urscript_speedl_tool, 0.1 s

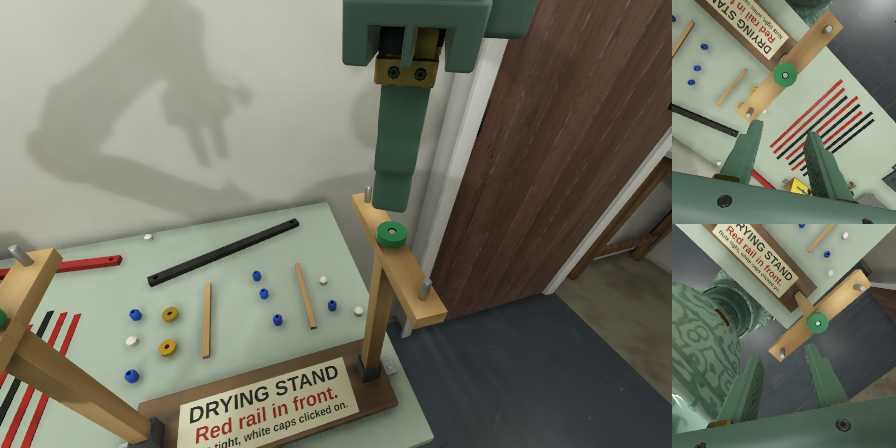R 40 102 169, 1 100 0, 27 0 96, 40. L -308 117 141, 0 100 1, -69 1 -73, 41. Base. Head -3 41. Camera 1342, 0 66 75, 100 0 0

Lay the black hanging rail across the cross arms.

speedl(in_tool([0.000, 0.000, 0.000, 0.00, 0.00, 0.00]), a=5) # right
rq_move(163) # right
speedl(in_tool([0.000, 0.000, 0.000, 0.00, 0.00, 0.00]), a=5) # left
rq_move(161) # left
set_base([0.013, 0.164, -0.45])
set_head([0.00, 0.00])
